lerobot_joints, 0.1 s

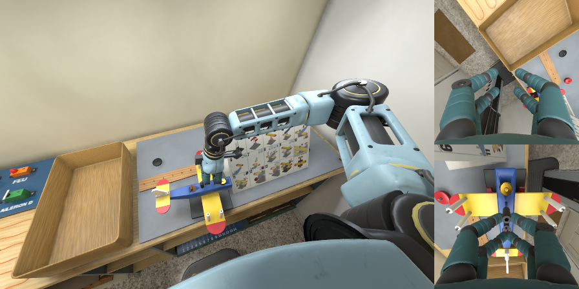R joints 91 45 -103 123 -94 72 85, 371 -90 216, -1 15 -99, -99 12 3, 7, tips 19 -12 130, 19 12 131, -19 7 130, -19 -4 130. L joints 111 85 -84 119 -74 112 1, 358 357 416, 0 0 -100, 80 -60 0, 26, tips 19 21 131, 19 -21 131, -19 -21 131, -19 21 131. Torso joints 855. Base. Head -21 50. Camera 125 -26 701, 59 -23 -77, -35 -94 0
{"right_j1.pos": 91.3, "right_j2.pos": 45.0, "right_j3.pos": -102.7, "right_j4.pos": 123.3, "right_j5.pos": -93.7, "right_j6.pos": 71.5, "right_j7.pos": 85.4, "right_grip.pos": 7, "right_thumb_x.pos": 18.6, "right_thumb_y.pos": -11.6, "right_thumb_z.pos": 130.4, "right_index_x.pos": 18.6, "right_index_y.pos": 12.0, "right_index_z.pos": 130.9, "right_middle_x.pos": -18.6, "right_middle_y.pos": 6.7, "right_middle_z.pos": 130.3, "right_ring_x.pos": -18.6, "right_ring_y.pos": -4.2, "right_ring_z.pos": 130.4, "left_j1.pos": 111.0, "left_j2.pos": 84.5, "left_j3.pos": -84.1, "left_j4.pos": 119.5, "left_j5.pos": -74.3, "left_j6.pos": 112.1, "left_j7.pos": 1.0, "left_grip.pos": 23, "left_thumb_x.pos": 18.6, "left_thumb_y.pos": 21.0, "left_thumb_z.pos": 130.6, "left_index_x.pos": 18.6, "left_index_y.pos": -21.5, "left_index_z.pos": 131.0, "left_middle_x.pos": -18.6, "left_middle_y.pos": -20.7, "left_middle_z.pos": 131.0, "left_ring_x.pos": -18.6, "left_ring_y.pos": 20.5, "left_ring_z.pos": 130.7, "t1.pos": 855.3, "forward.pos": 0.0, "left.pos": 0.0, "turn_left.pos": 0.0, "pan.pos": -20.7, "tilt.pos": 50.4}

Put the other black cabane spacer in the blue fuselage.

{"right_j1.pos": 90.0, "right_j2.pos": 44.2, "right_j3.pos": -105.4, "right_j4.pos": 122.3, "right_j5.pos": -96.4, "right_j6.pos": 68.9, "right_j7.pos": 85.6, "right_grip.pos": 0, "right_thumb_x.pos": 18.6, "right_thumb_y.pos": -2.3, "right_thumb_z.pos": 126.5, "right_index_x.pos": 18.6, "right_index_y.pos": -3.7, "right_index_z.pos": 123.9, "right_middle_x.pos": -18.6, "right_middle_y.pos": -6.9, "right_middle_z.pos": 123.7, "right_ring_x.pos": -18.6, "right_ring_y.pos": 10.0, "right_ring_z.pos": 122.9, "left_j1.pos": 110.9, "left_j2.pos": 84.6, "left_j3.pos": -84.1, "left_j4.pos": 119.6, "left_j5.pos": -74.4, "left_j6.pos": 111.9, "left_j7.pos": 1.0, "left_grip.pos": 24, "left_thumb_x.pos": 18.6, "left_thumb_y.pos": 21.8, "left_thumb_z.pos": 130.6, "left_index_x.pos": 18.6, "left_index_y.pos": -21.2, "left_index_z.pos": 130.9, "left_middle_x.pos": -18.6, "left_middle_y.pos": -20.9, "left_middle_z.pos": 131.0, "left_ring_x.pos": -18.6, "left_ring_y.pos": 20.1, "left_ring_z.pos": 130.5, "t1.pos": 856.4, "forward.pos": 0.0, "left.pos": 0.0, "turn_left.pos": 0.0, "pan.pos": -20.7, "tilt.pos": 50.4}
